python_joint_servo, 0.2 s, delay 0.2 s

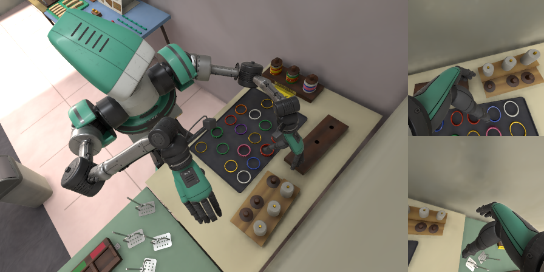R joints 119 15 -72 74 -114 102 -117, 587 -18 372, 0 0 -100, 99 -17 0, 96, tips 15 -12 123, 21 106 124, 4 106 125, -13 107 122, -28 104 102. L joints 68 50 -35 90 66 -96 54, 577 279 163, -23 -40 -89, -87 -33 37, 96, tips 15 12 123, 21 -106 124, 4 -106 125, -13 -107 122, -28 -104 102. Torso joints 203. Base. Camera 799 -31 985, -51 16 -85, 58 79 -20
right.servo_j([2.070, 0.256, -1.260, 1.295, -1.992, 1.781, -2.046])
right.gripper.move(0.096)
right.move_thumb(0.015, -0.012, 0.123)
right.move_index(0.021, 0.106, 0.124)
right.move_middle(0.004, 0.106, 0.125)
right.move_ring(-0.013, 0.107, 0.122)
right.move_little(-0.028, 0.104, 0.102)
left.servo_j([1.185, 0.877, -0.614, 1.575, 1.148, -1.676, 0.940])
left.gripper.move(0.096)
left.move_thumb(0.015, 0.012, 0.123)
left.move_index(0.021, -0.106, 0.124)
left.move_middle(0.004, -0.106, 0.125)
left.move_ring(-0.013, -0.107, 0.122)
left.move_little(-0.028, -0.104, 0.102)
torso.move(0.203)
base.move(0.000, 0.000, 0.000)

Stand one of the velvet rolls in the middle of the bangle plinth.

right.servo_j([2.068, 0.257, -1.260, 1.297, -1.992, 1.781, -2.045])
left.servo_j([1.480, 0.770, -1.007, 1.465, 1.073, -1.659, 1.160])
